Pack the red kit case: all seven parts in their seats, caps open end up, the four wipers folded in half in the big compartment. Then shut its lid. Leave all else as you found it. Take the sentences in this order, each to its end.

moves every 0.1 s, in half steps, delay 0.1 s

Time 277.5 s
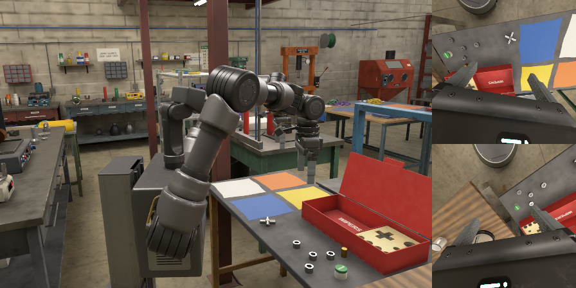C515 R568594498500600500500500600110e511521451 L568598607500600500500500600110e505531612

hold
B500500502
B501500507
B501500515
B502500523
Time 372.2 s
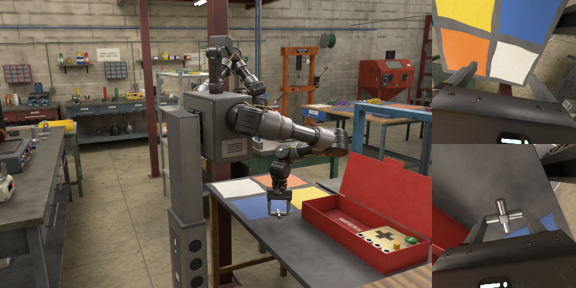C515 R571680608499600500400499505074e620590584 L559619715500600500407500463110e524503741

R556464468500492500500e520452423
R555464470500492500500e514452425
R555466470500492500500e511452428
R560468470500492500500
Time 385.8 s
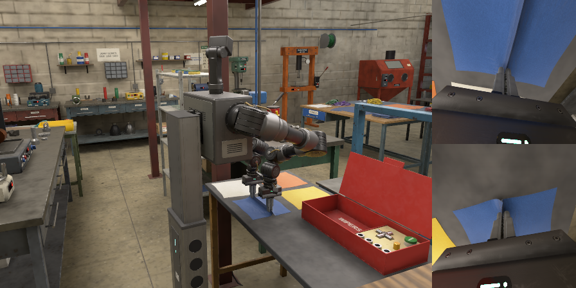C515 R564691644500600500407500464002e608596610 L547691688500600500407500464002e547589741

R502440501e511440518 L502440501
R505440502e509426524 L504442502
R508440501e510428518 L507440503
R510440502 L510440502
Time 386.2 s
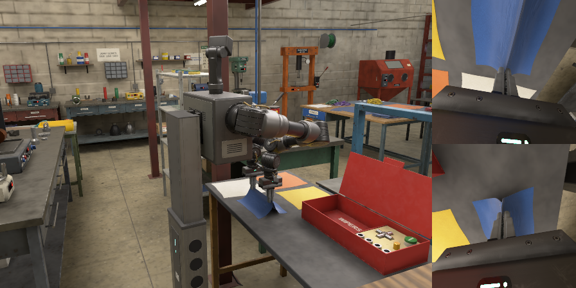C515 R565679644500600500407500464002e610584613 L548679688500600500407500464002e549579742

R512442503e508436506 L512442503
R512448503e505430509 L512448503
R509456504e504440506 L511456505
R507468503e501460503 L506468505
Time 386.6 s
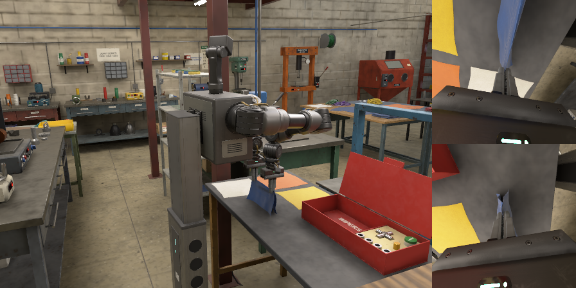C515 R567667644500600500407500464002e612571615 L550667689500600500407500464002e550569742

R507476503e503476497 L505478502
R504488500 L504488500
hold
hold
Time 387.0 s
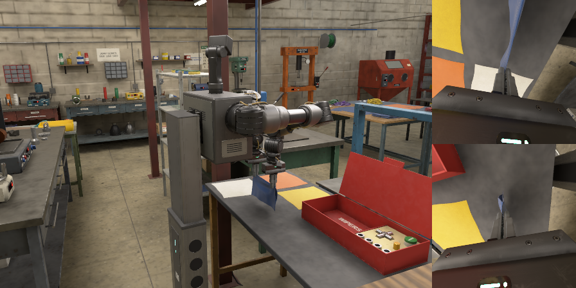C515 R568662645500600500407500464002e613565614 L551662690500600500407500464002e550564743

R500500500
hold
hold
hold
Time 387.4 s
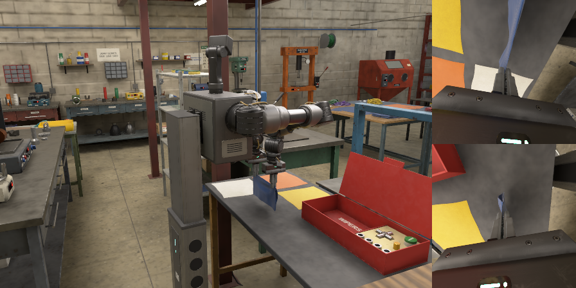C515 R568662645500600500407500464002e613565614 L551662689500600500407500464002e550564743

B500500494
B500500480
B500500462
R502500496 L502498496 B500500448
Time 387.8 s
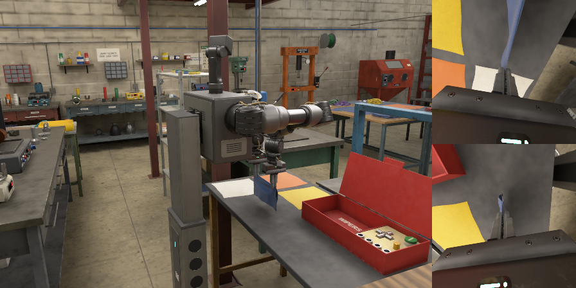C515 R569662644500600500406500466002e613565611 L553662688500600500406500466002e553564741

B500500438
R502500495 B500500431
L501500498 B500500428
B500500432
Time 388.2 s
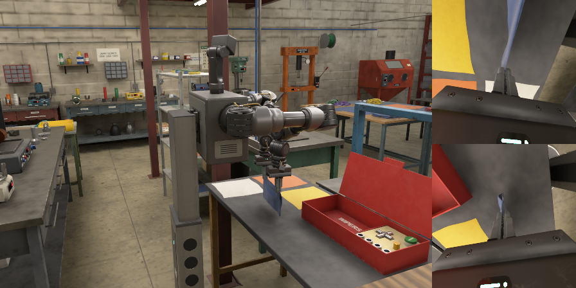C515 R573662629500600500402500483002e610565590 L565662675500600500401500483002e574564728

B500500438
B500500450
B500500464
R498500504 L498500504 B500500480
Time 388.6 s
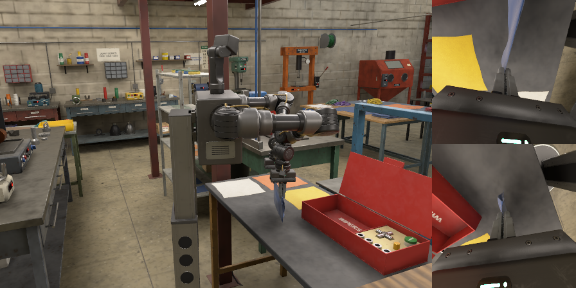C515 R573662613500600500400500501002e603565568 L574662660500600500400500501002e593564710

hold
L499500506
hold
hold
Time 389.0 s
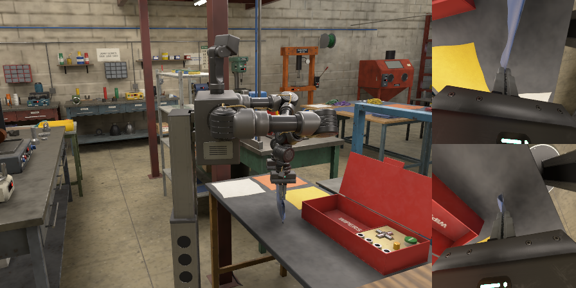C515 R573662610500600500400500504002e601565564 L576662658500600500400500505002e596564707

hold
hold
hold
hold
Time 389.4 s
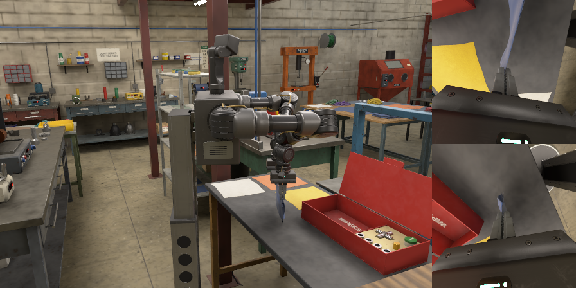C515 R573662610500600500400500504002e601565564 L576662658500600500400500505002e596564707

hold
hold
hold
hold
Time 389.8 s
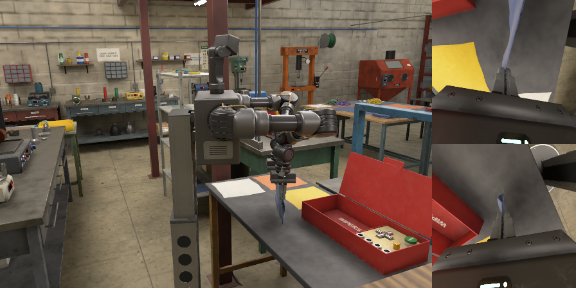C515 R573662610500600500400500504002e601565564 L576662658500600500400500505002e596564707

hold
hold
hold
hold
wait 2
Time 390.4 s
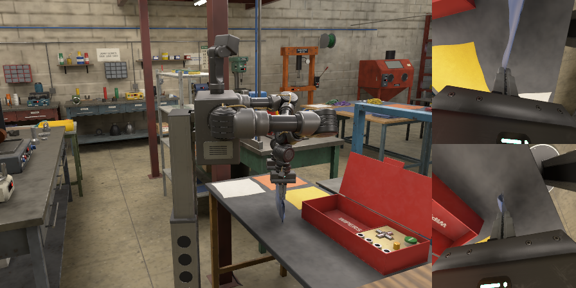C515 R573662610500600500400500504002e601565564 L576662658500600500400500505002e596564707

hold
hold
R506486496500498500500 L502488496500498500500
R513472491501496498500 L505474489501496498500
R524456482501492498500 L512458483501492498500
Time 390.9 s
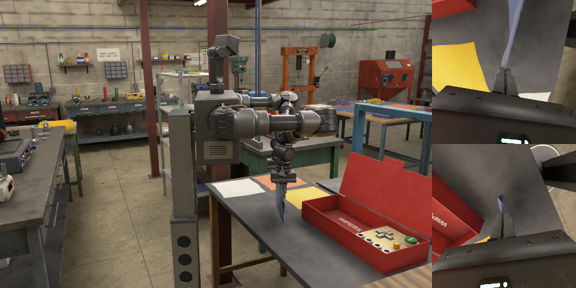C515 R574660610500600500400500503002e601565564 L576660658500600500400500503002e596563707

R530448477499490497500 L516450479501490498500
R538446474499490497500 L521446474499490497500
R543450473500490496500 L523450473500490496500
R549458470500488496500 L528456471500488496500
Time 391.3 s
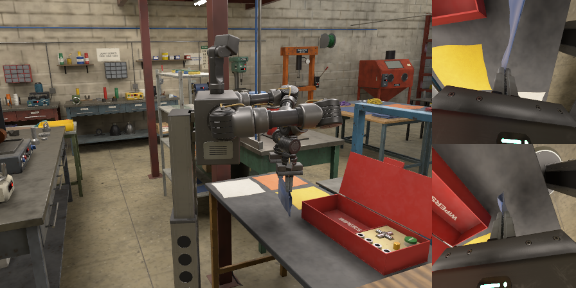C515 R581650605502600501400502497002e602555557 L579651653502600500400502497002e597555704

R554464468500488496500 L532462468502488496500
R555470466500490496500 L537470466502488496500
R558472465500490496500 L540474465500490496500
R560478466500490496500e492474455 L543476464501490494500
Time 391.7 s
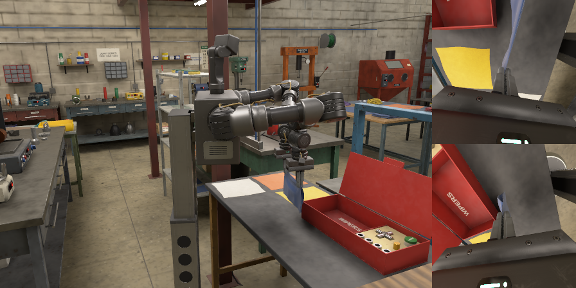C515 R592643599505600501401505489002e601548547 L586643646505600501401505489002e597547699

R561480466501490494500e490476458 L544480465501490494500
R561484468501490494500 L546484466501490494500
R562488469501490494500 L548488467501492494500
R564494470501492494500 L550492468501492494500e501490465
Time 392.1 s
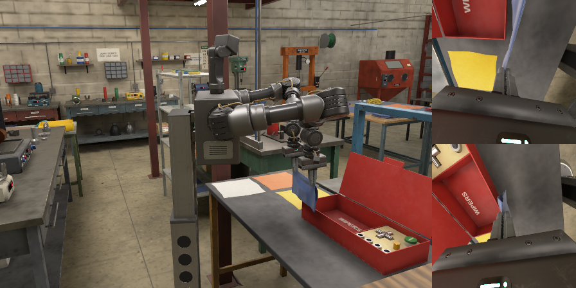C515 R604639592508600502402509482002e599544537 L596639639509600502402509482002e597544693

R567498469501490494500 L550496468502490495500
R568500472501490494500 L550498468502488495500
R567502473501490494500 L549502470501490494500
R568502476501490494500 L550502472501490494500
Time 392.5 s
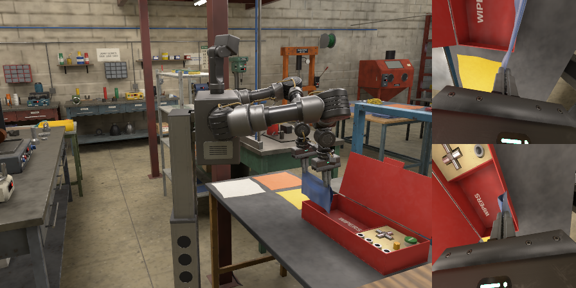C515 R618639587512599504404512475002e598544531 L606638633512599504404512475002e598543685

R567500478502490495500 L551502475501490494500
R568500481502492495500e498502490 L553500476501490494500
R569502483501492494500 L556500479501492494500
R572502491501492492500 L560502488502494495500
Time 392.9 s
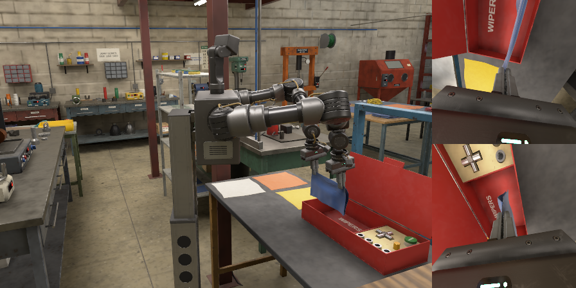C515 R632639582515599506406516469002e598545528 L617639627515599505406516469002e598544678

R572504497501494492500 L563504496503494493500
R572508506501496492500 L566508504501496492500
R569514512501498492500 L566514510501498492500
R565520516503498493500e510522535 L563520516503498493500
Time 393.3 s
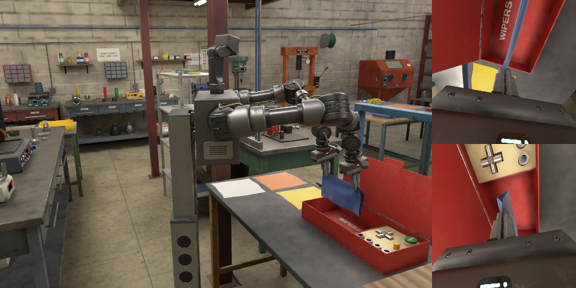C515 R647640582519598508408521465002e599547531 L630640627519598507408521466002e598546673

R565526516503498493500e510526540 L562526517503498493500
R561534517502500495500e510532542 L561534517
R554540516501500494500e510542546 L554542516501500494500
R544550514e507548547 L544552514
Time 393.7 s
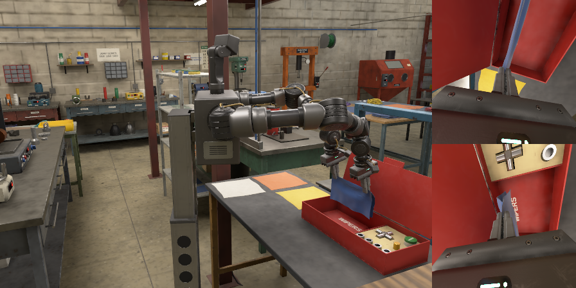C515 R659646585523597510410525465002e601553540 L642646630522597509409524465002e598551670

R534558513e503552546 L534558513
R520558509e501548536 L520558509
R513550506e499540526 L514548504
R505538502e499530517 L505538502
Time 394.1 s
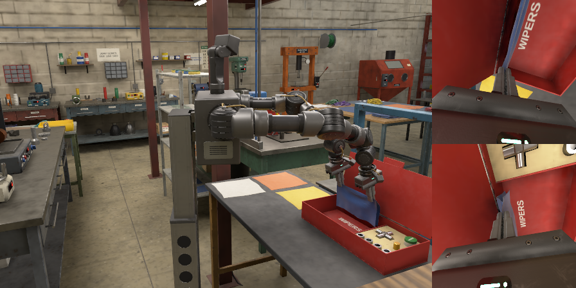C515 R666658588524597509410526465002e602563549 L649657632524597509410526465002e598560668

R502526501 L502528501
R500512500 L500514500
R499506502
hold
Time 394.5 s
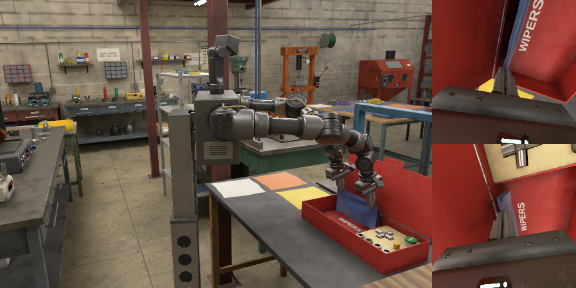C515 R666663588524597509410526465002e602568552 L649662632524597509410526465002e598565667

hold
hold
hold
hold
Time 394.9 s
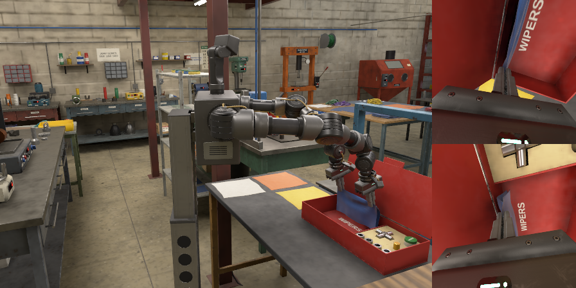C515 R666663588524597509410526465002e602568552 L649662632524597509410526465002e598565667

hold
hold
hold
hold
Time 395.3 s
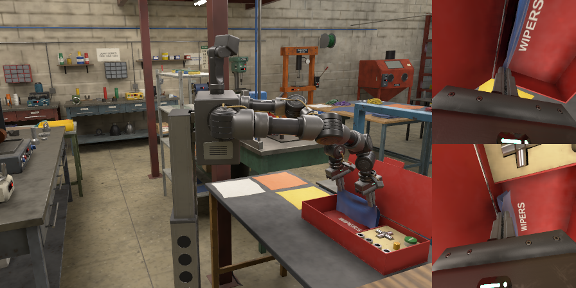C515 R666663588524597509410526465002e602568552 L649662632524597509410526465002e598565667

hold
R496506498 L496508498
R491516496 L490516498
R483522494 L483524494
R476524491 L476524491
R470522489501500503500 L470522489499500502500e500522504
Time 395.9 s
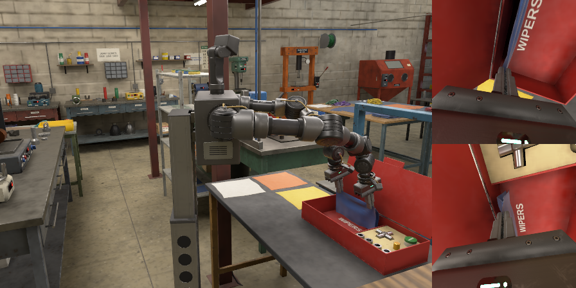C515 R665665588524597509410526465002e602569550 L647665632524597509410526465002e598566667

R466522487500500504500 L466520487498500504500e500522504
R466520487498500504500 L468522488498498504500e499524502
R468524488498500504500 L470522489498500504500e499516497
R468526488498500505500 L468526488498500505500e498516499
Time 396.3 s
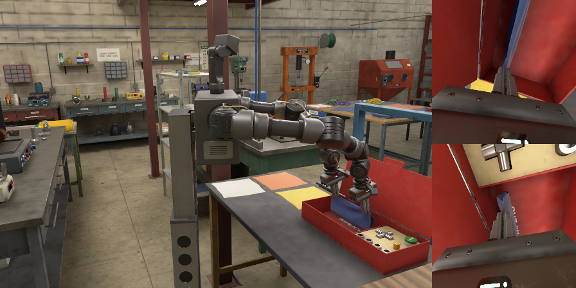C515 R658670585522597509409524465002e602570545 L641670629523597509410524465002e598570667

R470526489498500505500 L470526489498500505500
R470526489498500505500 L470526489
R470526489 L470526489498500504500
R470526489498500504500 L470526489498500505500
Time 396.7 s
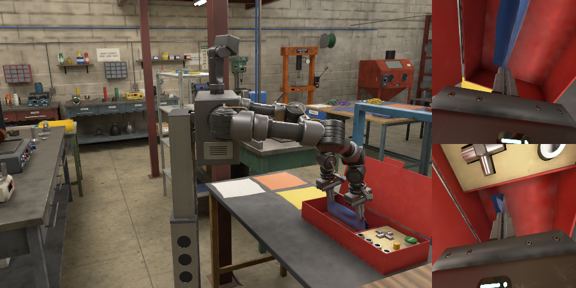C515 R652675583519598508409520465002e601573542 L635675627519598507409521465002e597574667

R470526489498500505500 L472526489498500505500
R472526489498500505500 L472526489498500505500
R471526491498498505500 L469528490
R469526490 L469526490500500504500
